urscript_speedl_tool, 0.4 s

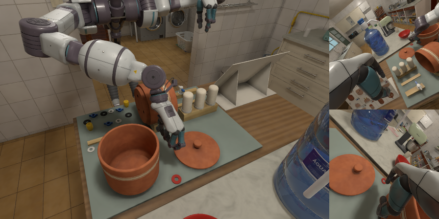R 22 546 458, -15 99 -5, 57 4 -82, 28, tips 24 24 133, 24 92 135, 9 54 93. L 202 259 964, 1 100 0, -43 0 90, 21, tips 21 -30 153, 23 -86 155, 8 -55 93. Base. Camera 656, 1 64 77, 100 -2 0

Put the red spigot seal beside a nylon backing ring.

speedl(in_tool([-0.007, 0.124, 0.036, 0.04, 0.13, 0.72]), a=5) # right
rq_move(194) # right
set_thumb([0.000, 0.000, 0.000]) # right
set_index([0.000, 0.000, 0.000]) # right
set_middle([0.000, 0.000, 0.000]) # right
speedl(in_tool([0.000, 0.000, 0.000, 0.00, 0.00, 0.00]), a=5) # left
rq_move(211) # left
set_thumb([0.000, 0.000, 0.000]) # left
set_index([0.000, 0.000, 0.000]) # left
set_middle([0.000, 0.000, 0.000]) # left
set_base([0.000, 0.000, 0.000])
